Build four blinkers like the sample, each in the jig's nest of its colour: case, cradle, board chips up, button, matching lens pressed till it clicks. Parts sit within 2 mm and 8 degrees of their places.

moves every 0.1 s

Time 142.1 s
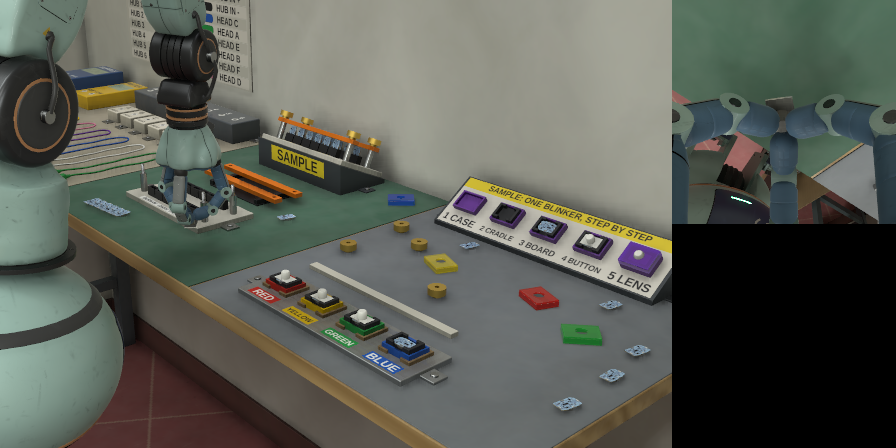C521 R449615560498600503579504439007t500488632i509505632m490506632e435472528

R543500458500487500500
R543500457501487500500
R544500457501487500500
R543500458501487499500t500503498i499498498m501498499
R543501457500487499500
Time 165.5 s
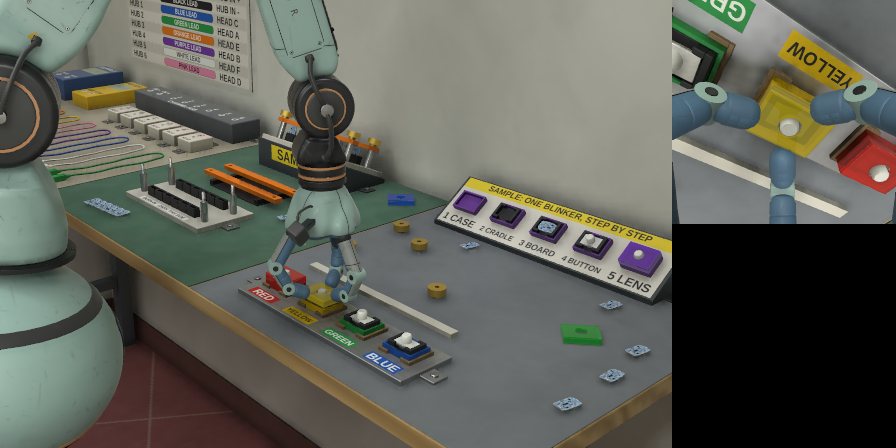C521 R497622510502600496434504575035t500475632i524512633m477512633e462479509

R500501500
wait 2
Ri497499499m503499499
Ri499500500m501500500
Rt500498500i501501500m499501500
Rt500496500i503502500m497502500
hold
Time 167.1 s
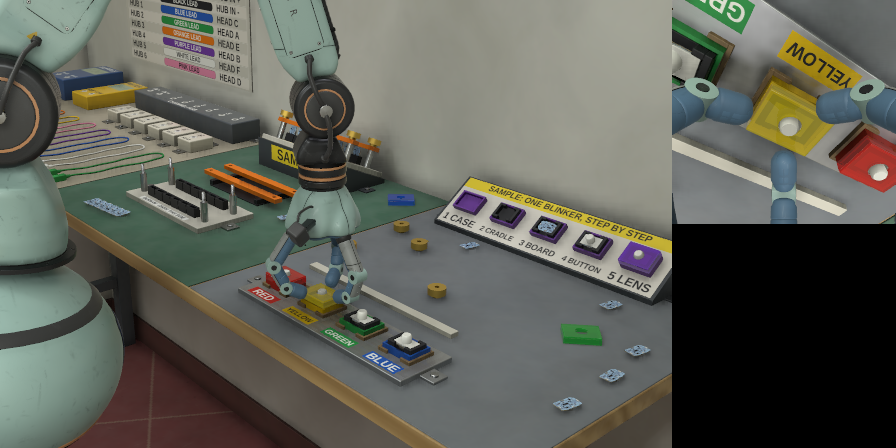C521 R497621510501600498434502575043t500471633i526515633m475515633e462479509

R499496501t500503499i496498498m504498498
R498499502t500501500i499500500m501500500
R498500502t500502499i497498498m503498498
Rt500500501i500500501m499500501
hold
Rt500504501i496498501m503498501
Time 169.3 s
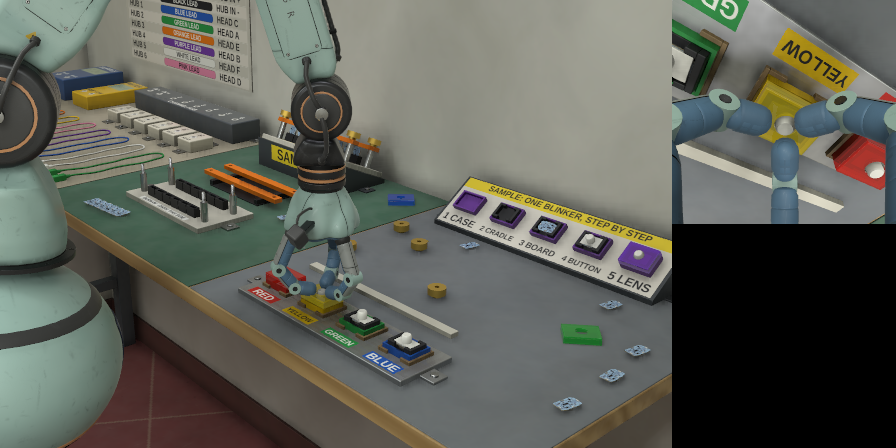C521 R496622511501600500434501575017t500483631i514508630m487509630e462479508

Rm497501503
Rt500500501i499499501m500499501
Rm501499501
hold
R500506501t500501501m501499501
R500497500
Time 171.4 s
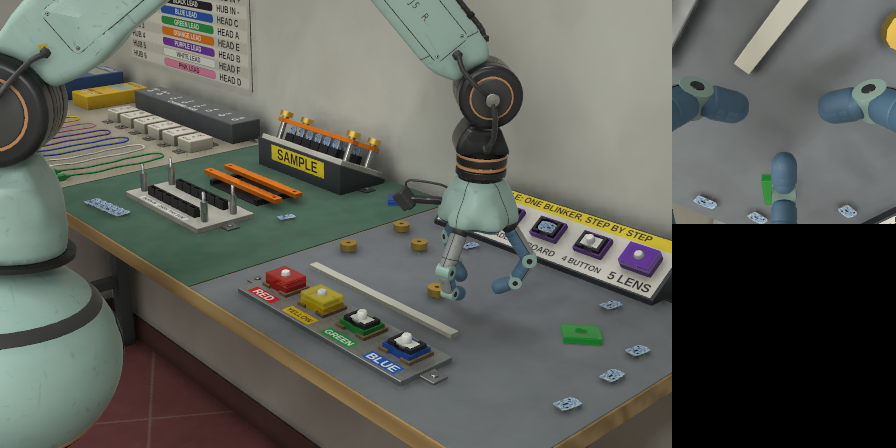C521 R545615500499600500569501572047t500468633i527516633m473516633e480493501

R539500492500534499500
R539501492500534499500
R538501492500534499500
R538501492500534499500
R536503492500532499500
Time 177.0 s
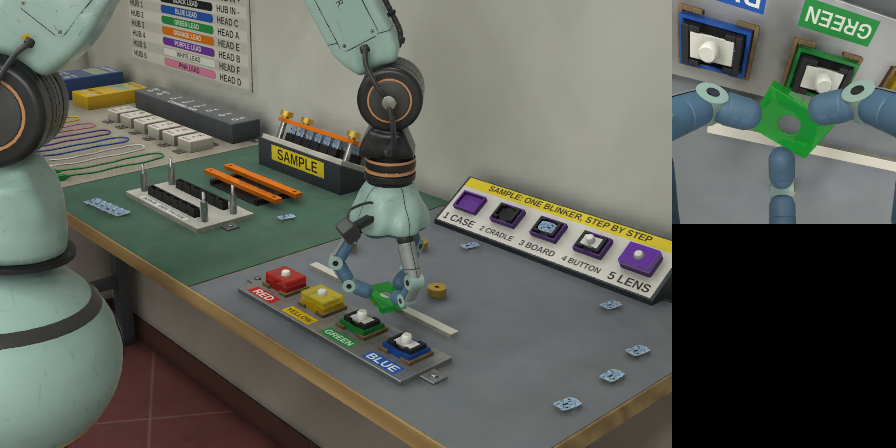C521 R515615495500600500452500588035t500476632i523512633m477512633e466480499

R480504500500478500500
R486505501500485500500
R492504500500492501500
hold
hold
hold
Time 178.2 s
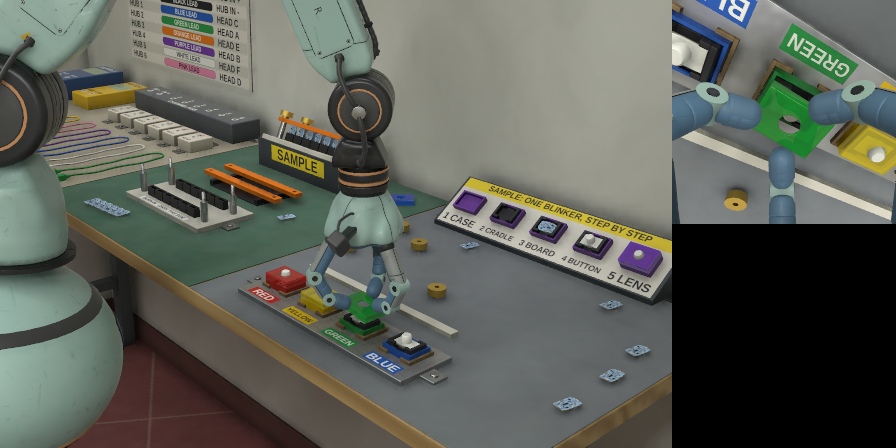C521 R510618495503600498436504577035t500476632i523512633m477512633e465480500

R499506501498500496500
R499505501498500497500
R500504501
R500504500
R500504500
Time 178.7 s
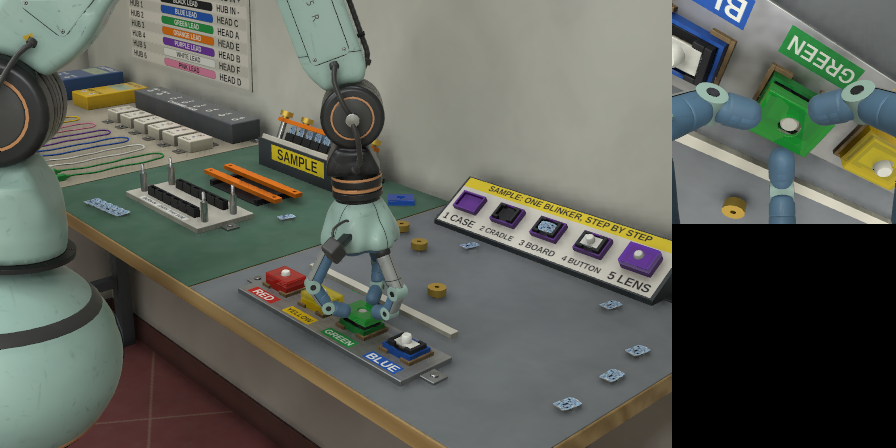C521 R510621496507600495437508577035t500476632i523511632m477512633e466480502

R500503500
hold
R501501500
hold
R500500500
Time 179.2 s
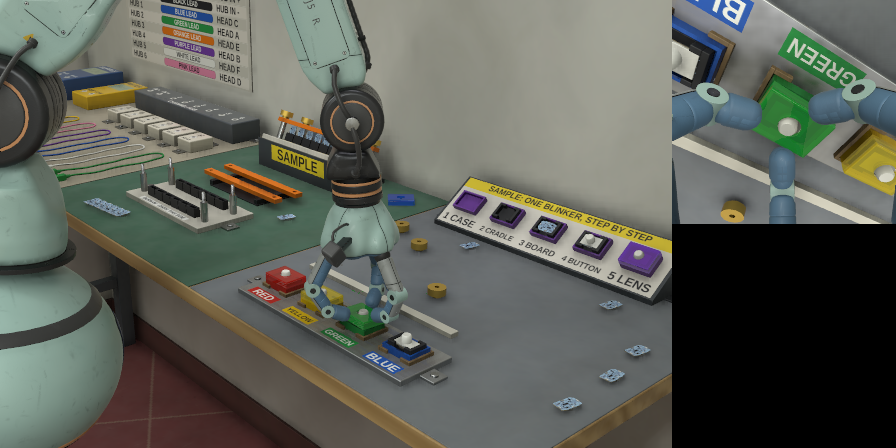C521 R510622496507600495437508577035t500476631i524511633m477512632e467481502

hold
hold
hold
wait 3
Rt500499500i496500499m503500499
Rt500497501i499502500m500502500
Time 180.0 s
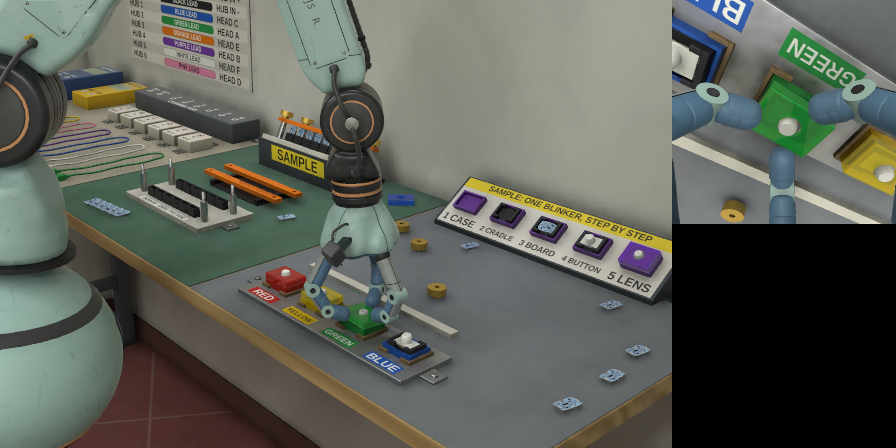C521 R510622496507600495437508577035t500476632i524511633m477512632e467481502

Rt500495501i501503500m498503500
Rt500495501i502503500m497503500
R501500501i502503499
Ri501502500
R500500500i500501500
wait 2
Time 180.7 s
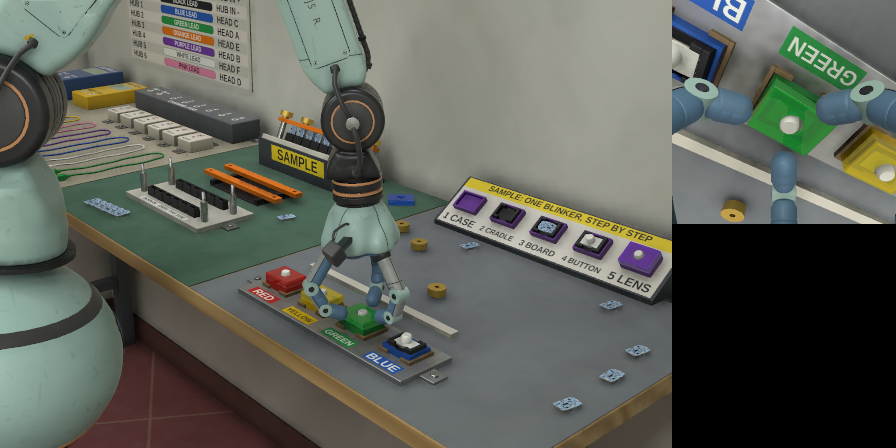C521 R510622496507600495437508577043t500470633i526515633m474515633e467481502

R500498500502500504500
R500496500505500507500t500501500i500499500
R500497500504500505500t500504499i497498499m503498499
R498499501t500501500i500499500m501500500
R497500501t500502499i497498499m503498499
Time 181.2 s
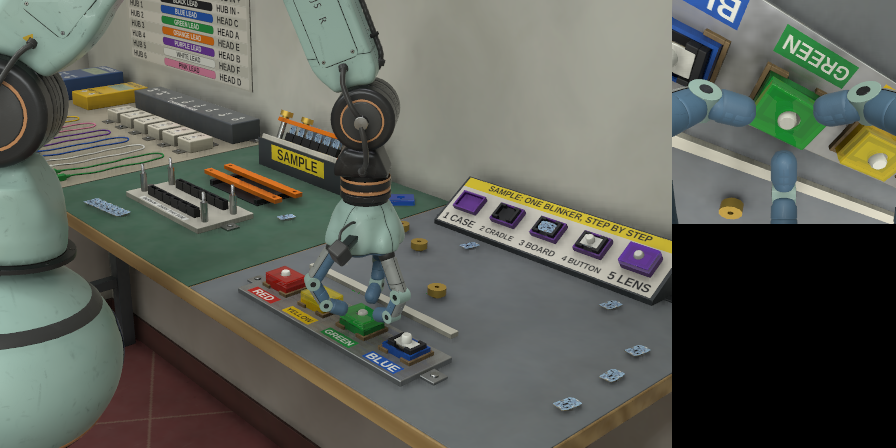C521 R509620496501600500436500577040t500473632i524514632m476514632e467481500

Rt500500501i500500501m501500500
hold
Rt500504501i496498501m504498501
Rt500505500m508495501
Ri495497499m504497500
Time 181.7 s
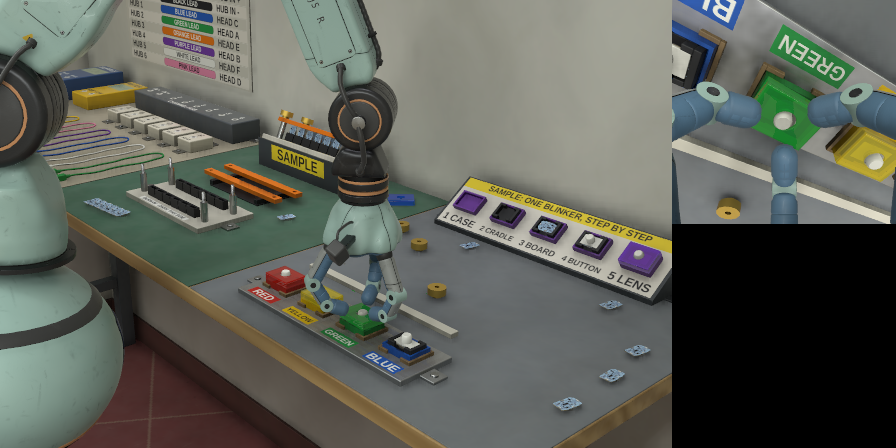C521 R509620496501600500436501577030t500477633i521512633m481511633e467481500

Rt500504500i495497500m504497500
Ri495497500m503498500
Rt500503500i497498500
Rt500500499i498499499m502499499
Rt500502498i496498497m504498497
Rt500500499i498499499m501499499
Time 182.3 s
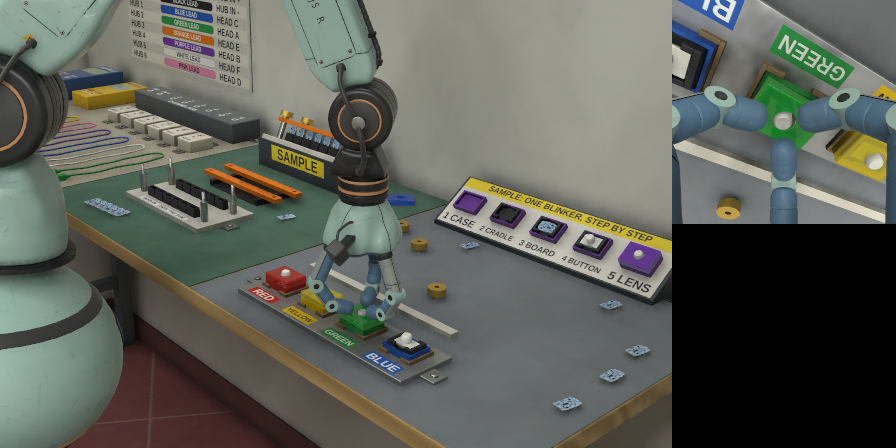C521 R509620496501600500436501577020t500480632i515509632m485508632e467481500

R500501500t500502499i497498498m503498498
R500503500i498499499m502499499
R500504500t500501501i502501501m498501501
R500505500m497502502
R500505500i503502502
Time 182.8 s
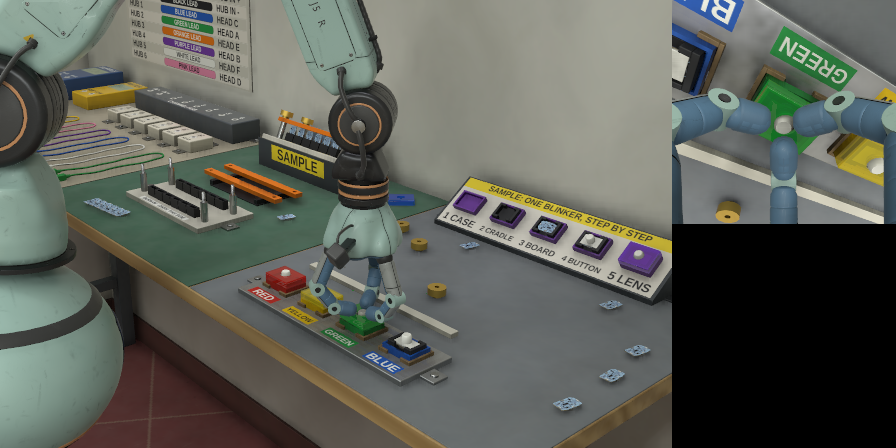C521 R509622496501600500436501577016t500483631i513508631m487508631e468482500

R500507501
R500508501500500501500t500499503i504502503m497502503
R500509501i504502504m496502504
R499509501i504502504
Rt500498504i505502504m495502504
Ri505502505m495502505
Ri506503505m494503505
R499507501t500497505i506503506
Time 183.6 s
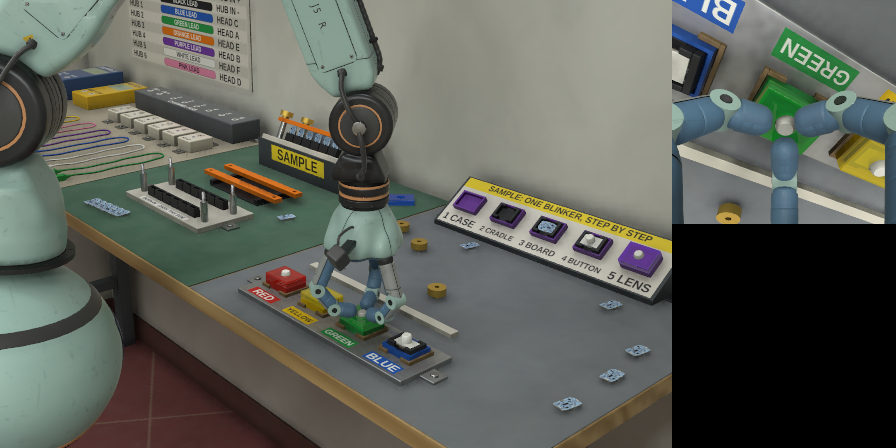C521 R509622496501600500436501577016t500483631i513508631m487508631e469482500

R499498501i507503506m493503506
R499487503t500490505i513507506m487507505
R501483511500498500500t500480502i520511502m480511502
R504485521500495500500t500487498i511506498m490506498
R507492535500493500500t500495497i503502497m497502497
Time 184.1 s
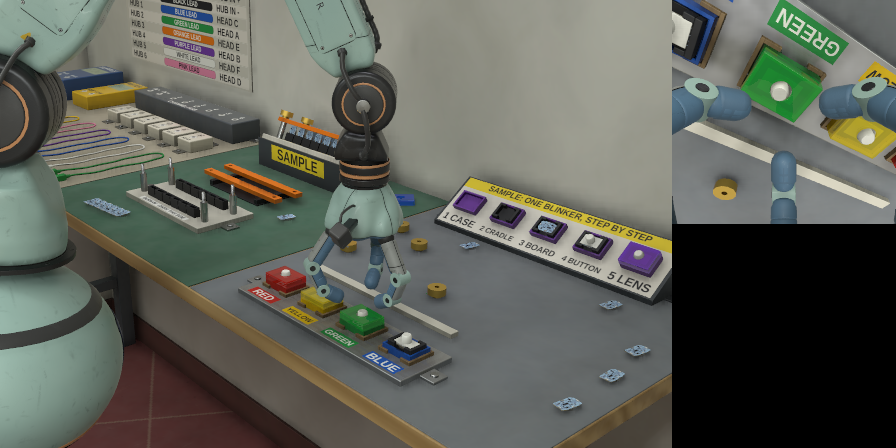C521 R510616501501600500434501575052t500467635i530517636m470517635e464479502

R508497546500491500500i497499497
R510500553500489500500
R510500557501488500500
R510500558501488500500
R510500559501488500500
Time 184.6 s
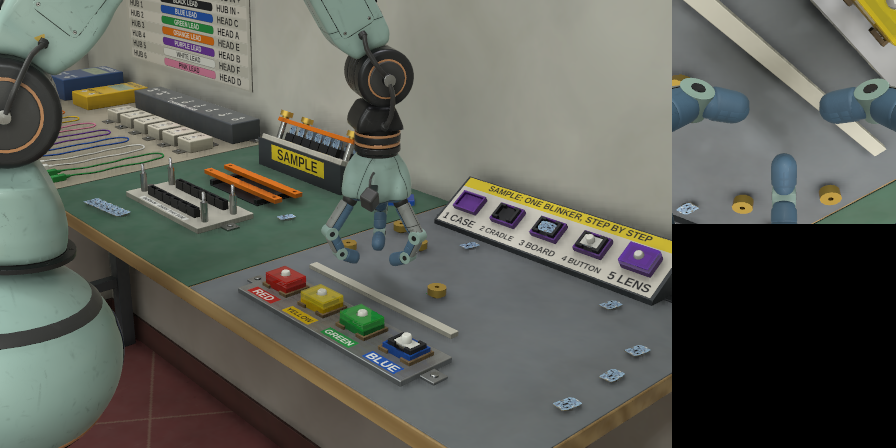C521 R515615529501600499420501560048t500468633i527516633m472516633e465483514

R510501559501488500500
R511500558501488500500
R511500559501488500500
R510500558500488500500
R510501559500488500500
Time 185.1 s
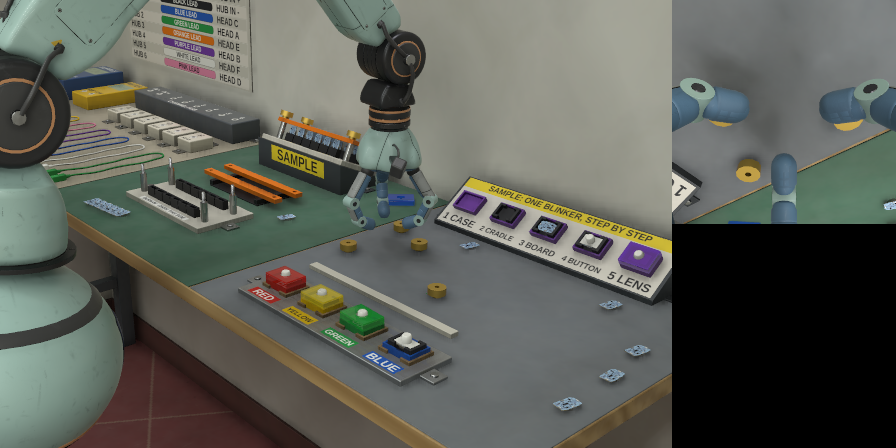C521 R520615561500600499409500541048t500468633i527516633m472516633e467492529

R511501558501488500500
R511500559501488500500
R510500559501488500500
R510501559501488500500
R511502558501488500500
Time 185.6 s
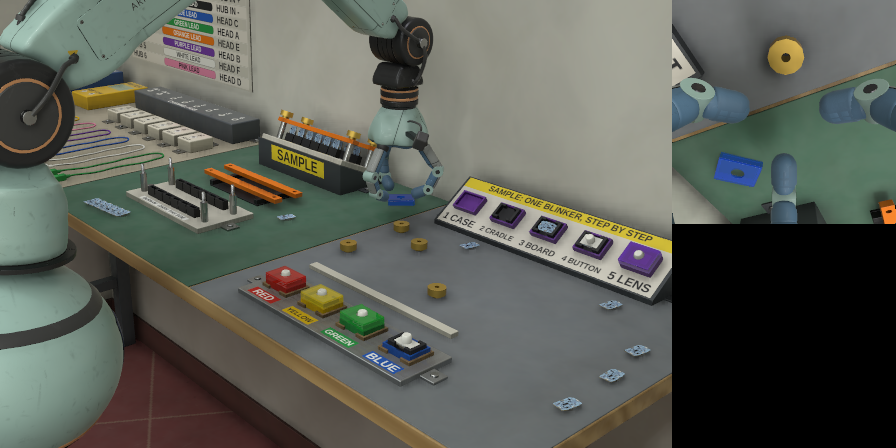C521 R526615593500600499402500519048t500468633i527516633m472516633e470508544

R510503555501489499500
R510504550501490499500
R508507540501492499500
R506510528501494500500
R503507515
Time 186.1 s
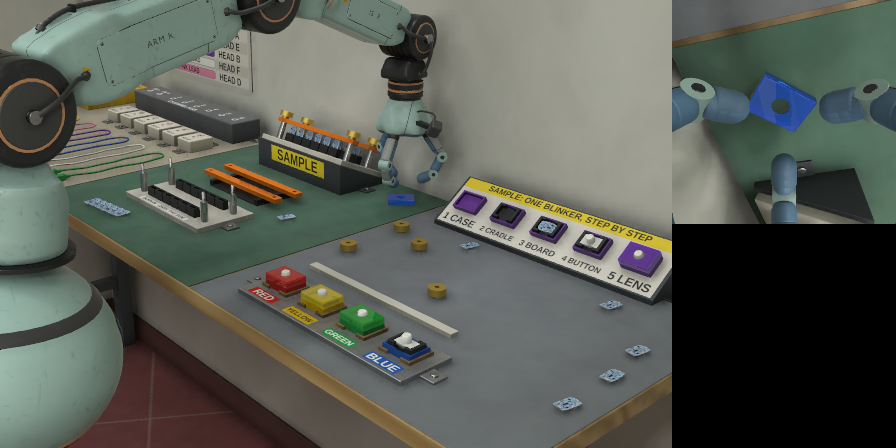C521 R530619617500600499400500502048t500468633i527516633m472516633e473534556

hold
hold
hold
R502507499500501499500
R503515498500502500500
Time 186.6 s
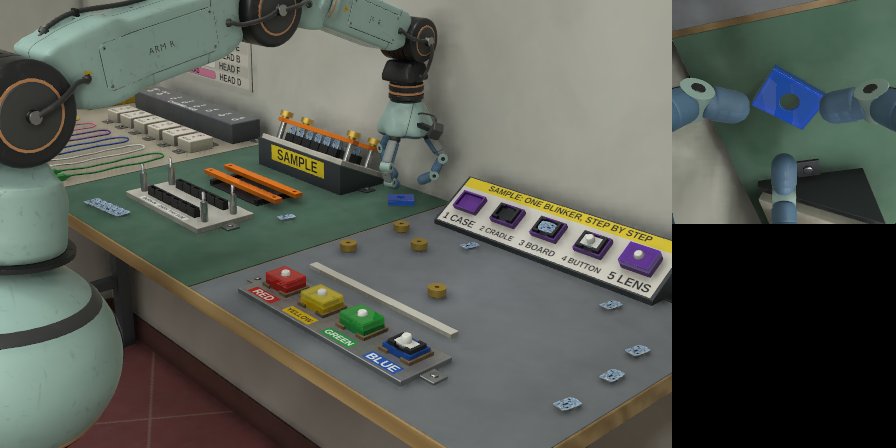C521 R530620618500600500400500502048t500468633i527516633m472516633e473536556

R502517498500502500500
R501513500
R499509500
R499505500t500504500i495497500m505497500
Rt500510500i491494500m510494500
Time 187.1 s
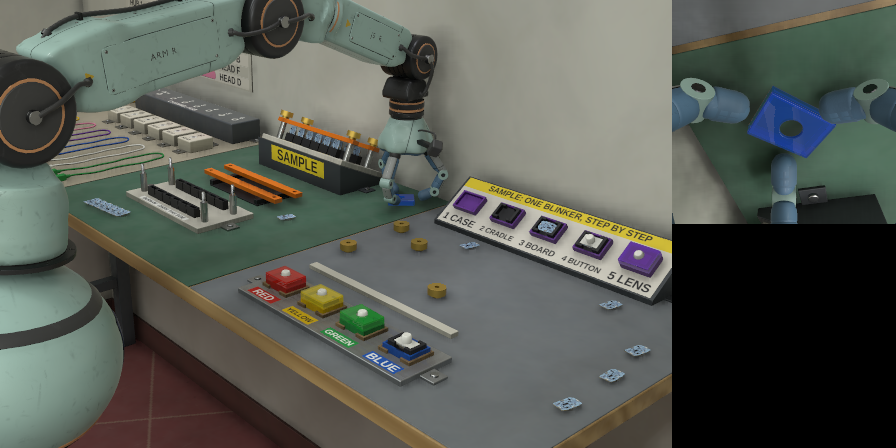C521 R531627617500600500400500504046t500469633i527516633m473516633e473539557

Ri494496500
R501500500i496497500m505497500
Rt500501499i497499498m503499498
Rt500502498i495498497m505498496
R500501500
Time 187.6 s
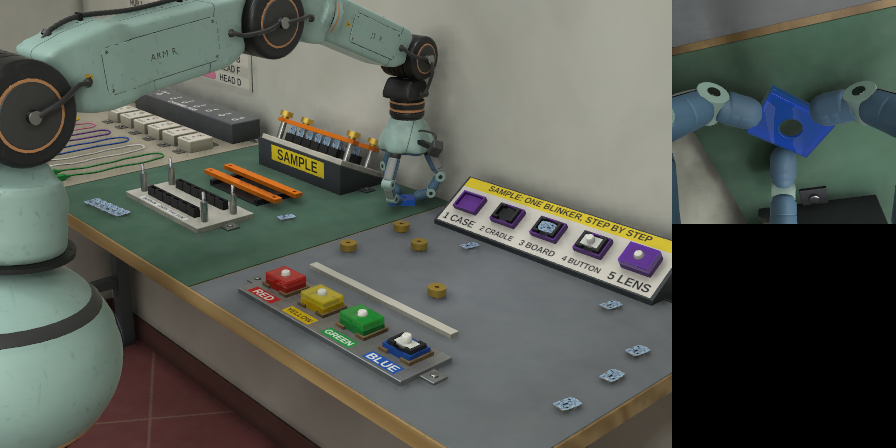C521 R531627617500600500400500504035t500476633i523513633m477513634e473540556

R500499500
R500493500m505498497
R500484499
R499476490500502500500t500501499
R498474478500504500500
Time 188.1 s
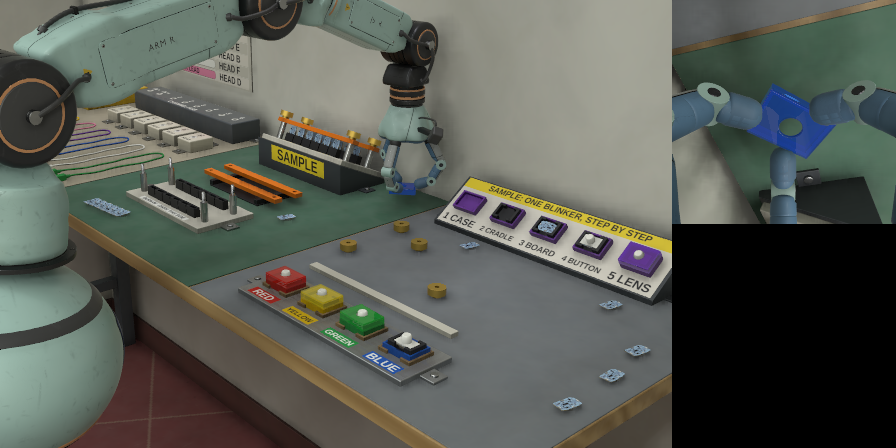C521 R531619615501600500400501506035t500476632i523512633m477512633e473533555

R498480463500506500500
R497490453500508500500m505499498
R496496445500510501500
R496498442500510501500
R496499440499510500500
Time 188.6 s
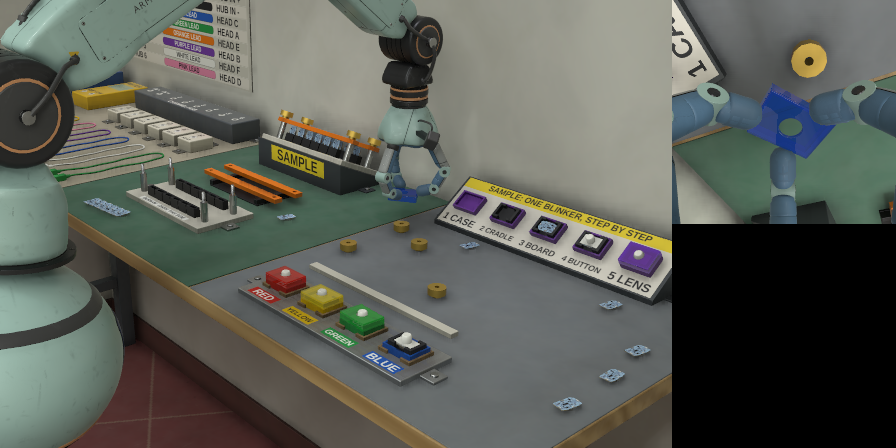C521 R529615587501600501402500522035t500476632i523512633m477512633e472507542

R496500440499510500500
R496501439499511501500i494499497
R496500440499511501500
R496500440499510500500
R496500440500510500500
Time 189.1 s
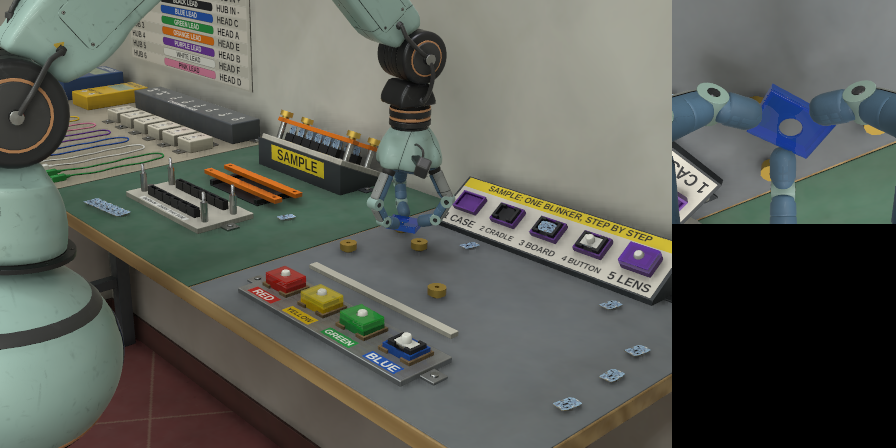C521 R527615554501600500409500540035t500476632i523512633m477512633e470493527

R496500440500510500500t500501500
R497499441499510501500
R496500441499510501500
R496500441499511500500i494500497
R496500440499511500500
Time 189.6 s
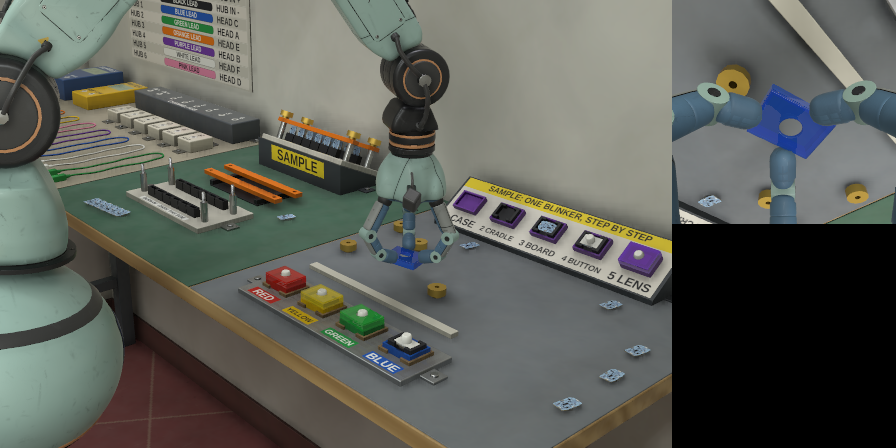C521 R525615522500600501418500558035t500477632i523512633m477512633e470486512

R496500440499510500500
R497500440499510500500
R497500442499510500500
R497501444500510500500m506500498
R497501450500509500500
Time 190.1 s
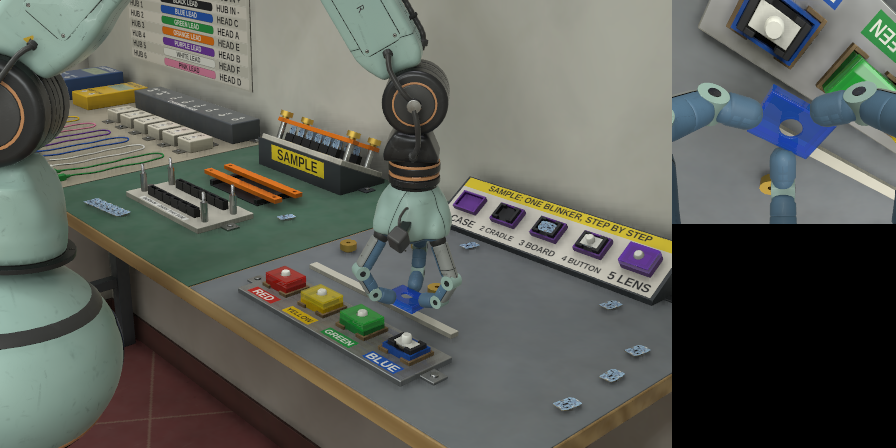C521 R523615491501600501430500572035t500477632i523513633m477513633e470483498

R497503459499507500500
R498504472499505500500
R499503486t500501499i495498498m505498497
R500501496
R500500500
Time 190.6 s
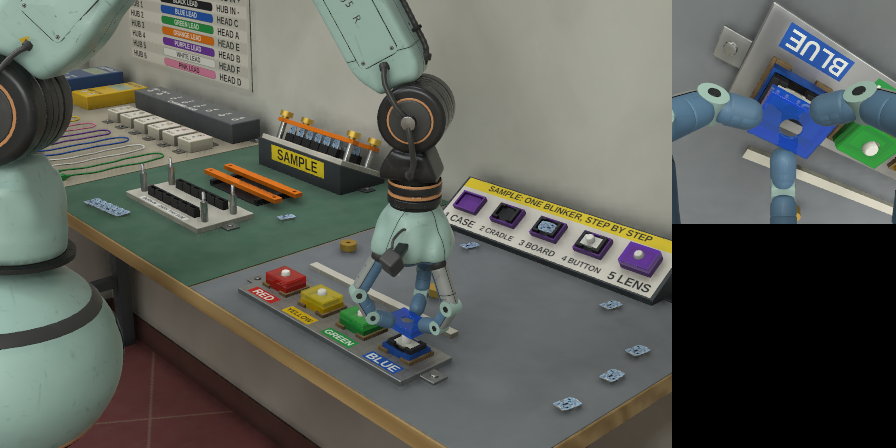C521 R522616480501600500435500576035t500477632i523512633m477513633e471484492

hold
hold
R500502500499500500500
R500505500498500500500
R500506500498500499500
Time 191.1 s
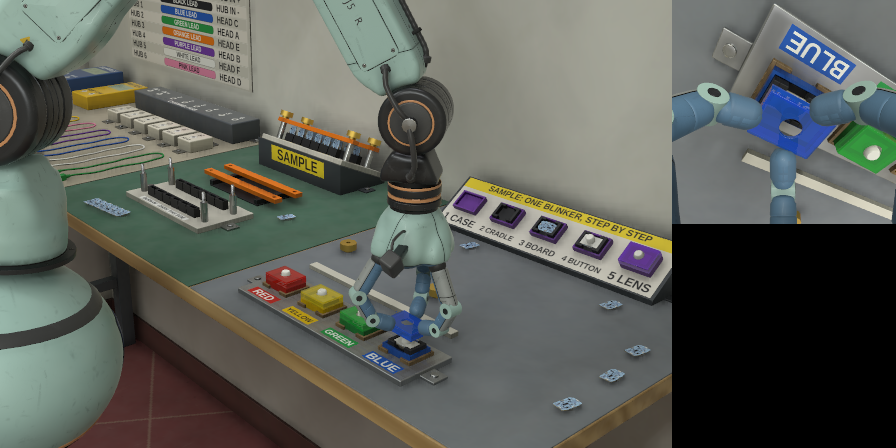C521 R522618480501600498435502576035t500477632i523512633m477513633e472484492

R500506499498500499500m504498498
R500505499498500499500
R500505500498500499500
R500505500
R499505500
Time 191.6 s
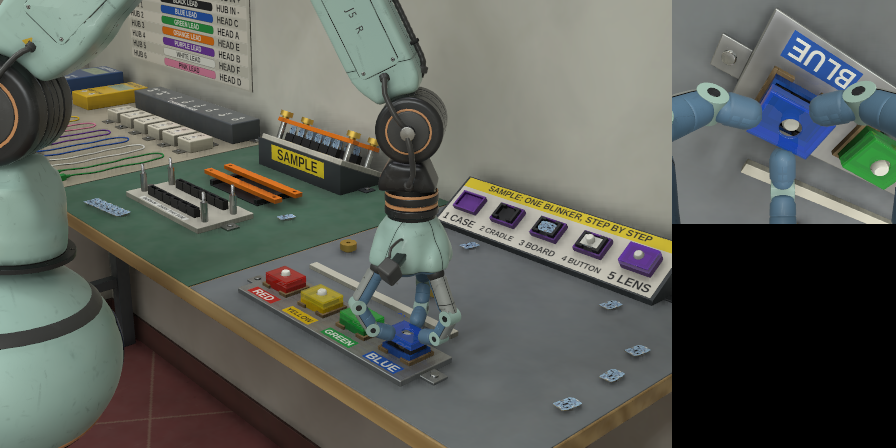C521 R522620480502600496435505576035t500476632i523512633m477512633e473485493

R500504500
R500503500
hold
R500501500m505499498
hold
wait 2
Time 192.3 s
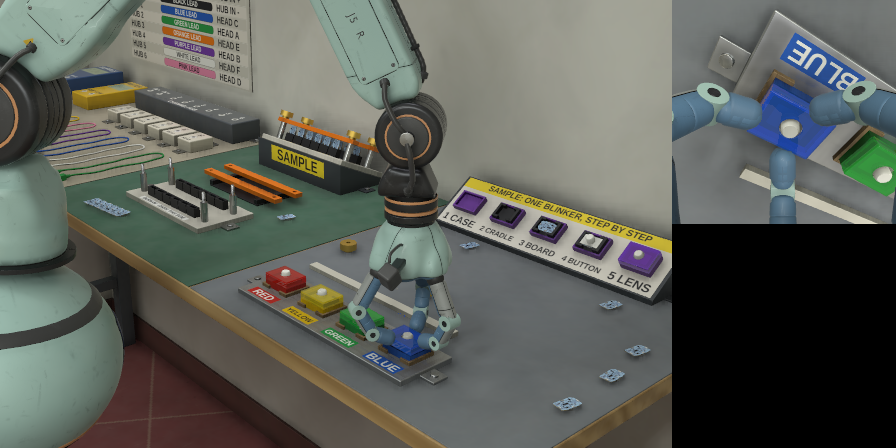C521 R522622480502600496435505576035t500477632i523512633m477512633e474486493

Ri496499498m504499498
Ri498499499m502500499
Rt500499500i501500500m499500500
Rt500497500i502501500m498501500
Rt500496500i503502500m497502500
Rt500496500
Rt500497500m499501500
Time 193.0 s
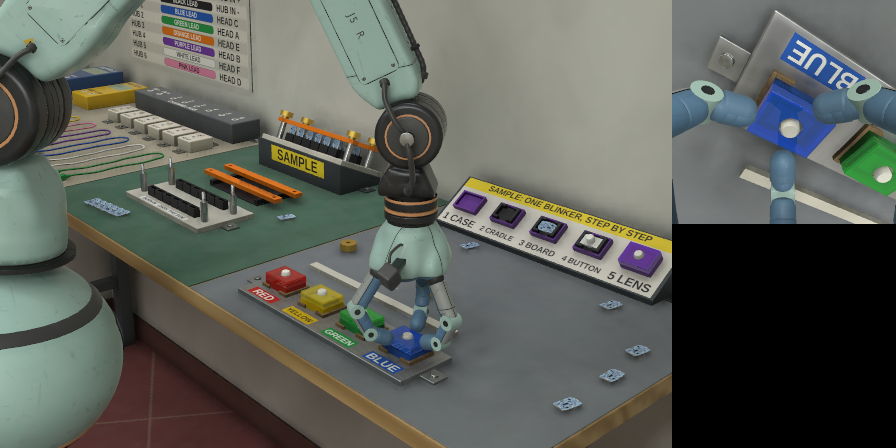C521 R522622480502600496435505576041t500473632i526514633m474514633e474486493

Ri500501500m500501500
hold
hold
R500498499502500501500
R500496500504500502500t500501500m501500499
R499496501504500502500t500503499i496498498m504498498
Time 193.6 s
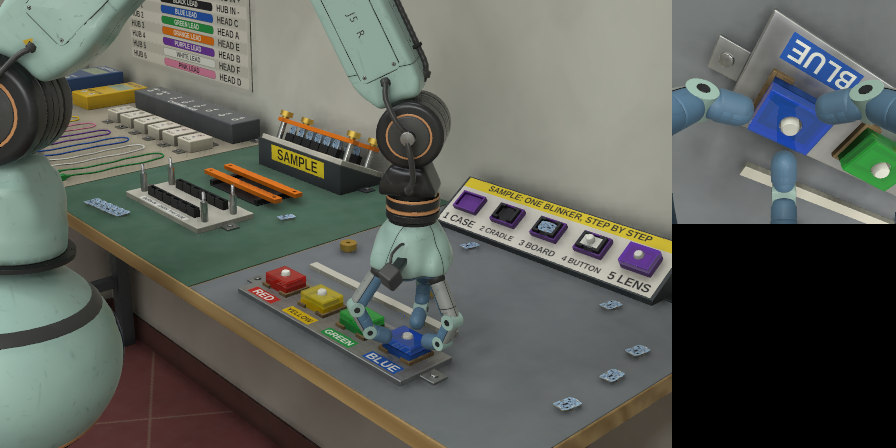C521 R522621480501600499435502576043t500471632i526515633m474515633e474486492

R498498502t500500501i499500500m501500500
R498500502t500502500i497498499m503498499
Rt500500501i500500501m500500501
hold
Rt500504500i496498501m503498501
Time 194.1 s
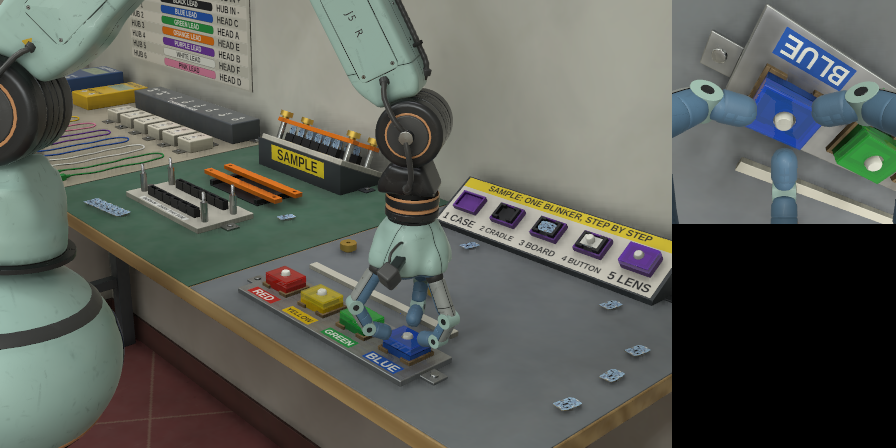C521 R521620481500600500435500576038t500473633i524514633m477514632e474486492

hold
Rt500504500i495497500m504497500
Rt500503500i495497500m504497500
Rt500503500m505497500
Rt500503500i497498500
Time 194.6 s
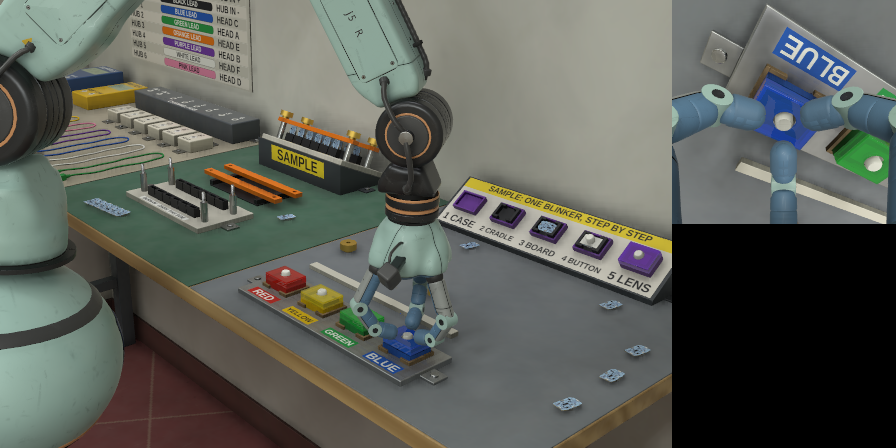C521 R521620481500600500435500576024t500479633i517510633m483510633e474486492

Rt500503500
Rt500501499i496498498m503499498
Rt500502500i499500500m501500500
R500501500t500501500
R500503500m499500501
R500504500i501500500
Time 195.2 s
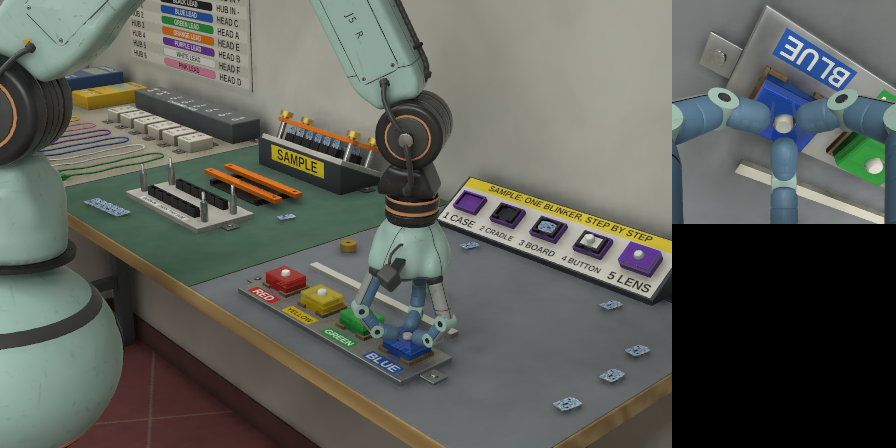C521 R521621481500600500435500576019t500482632i515509632m485509632e474486492

R500504500i501500500
R500506500m499500500
R500508500
R500509500t500500501i501500501m499500501
R500510501t500499501
R500510501t500501500i498498500m502498500
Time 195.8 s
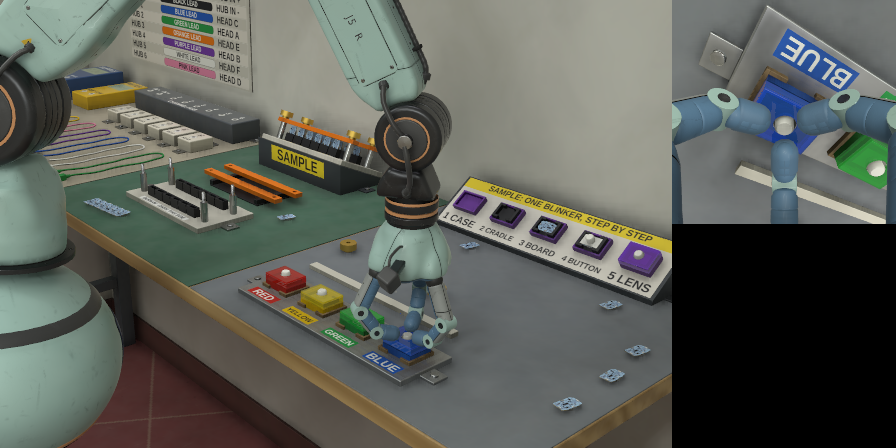C521 R522622481501600500435500576019t500482631i515509631m485509631e474487492

R500510500
R500510500
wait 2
R500511500
R500512500
hold
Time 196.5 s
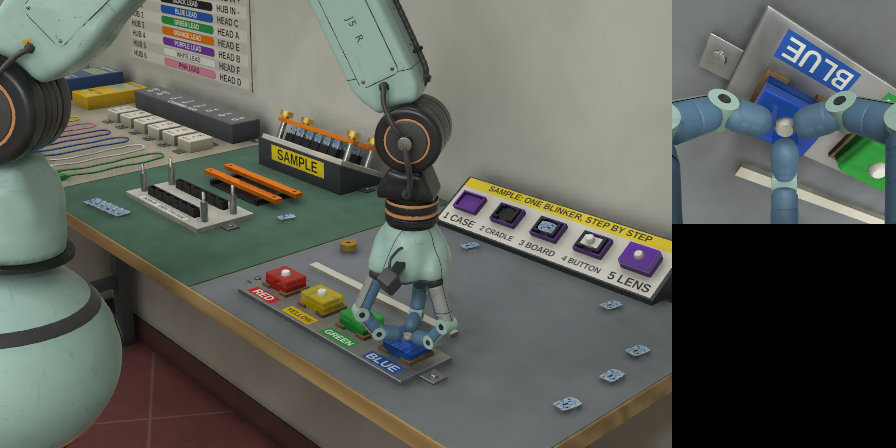C521 R522622481501600500435500576016t500483630i513508629m487508629e475487492

R499512501
hold
hold
R500498500
R500485500
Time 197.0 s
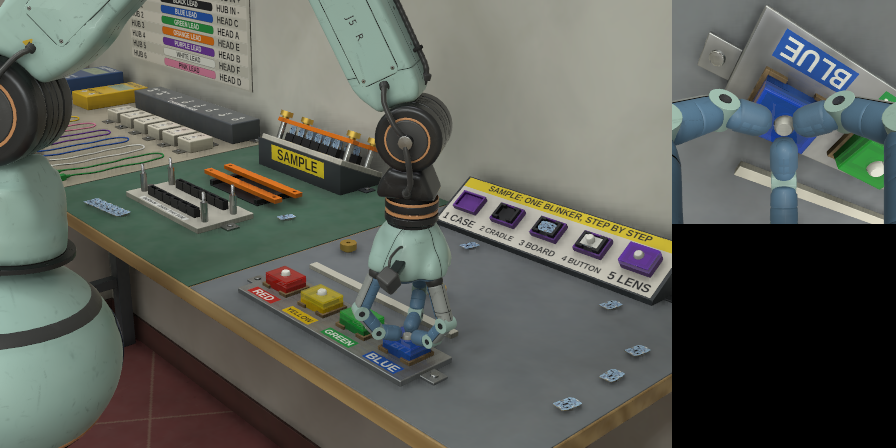C521 R522621481500600500435500576016t500483631i513507631m487507631e474487492

R498471500t500498501i502502501m498502501
R493461500t500495501i505503501m495503501
R484455501t500485503i515509503m485509503
R477451502
R473457502t500490502
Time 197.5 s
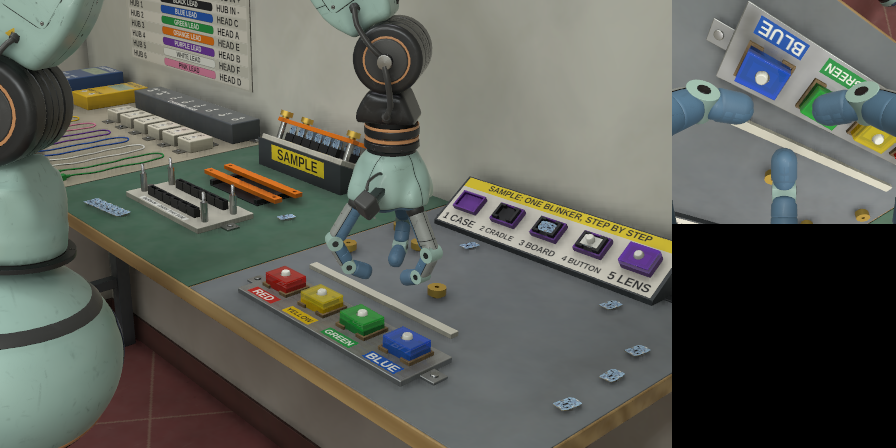C521 R514598481501600500435500576044t500469634i526515634m474515634e458474494

R473466502t500496500
R481478502
R489488501
R496495500
hold
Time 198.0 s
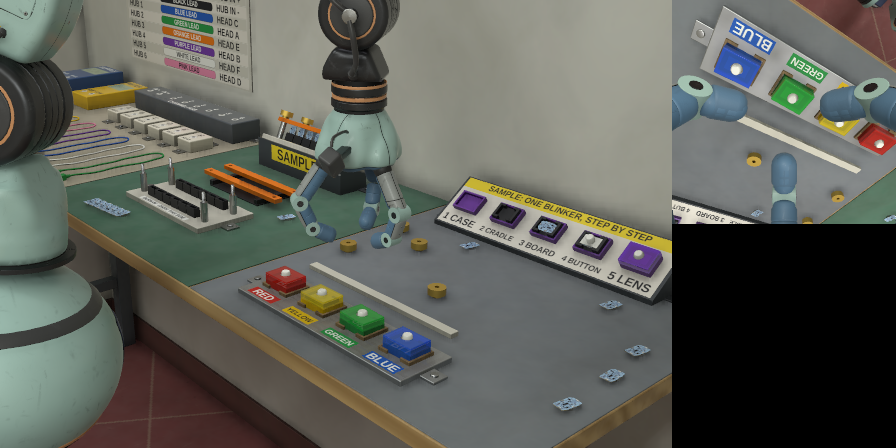C521 R507590482500600500435500576049t500467634i528516634m472516634e445467495

R500500500
hold
hold
hold
hold
